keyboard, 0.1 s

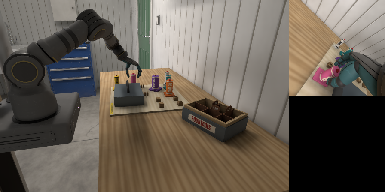R -69 285 997, 0 100 -1, 100 0 2, 43, tips 13 12 105, 18 67 105, 3 67 106. Base. Camera 370, 0 39 92, 100 1 0

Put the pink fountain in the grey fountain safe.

> x3 thumb 0 4 0 index 0 -3 0 middle 0 -3 0
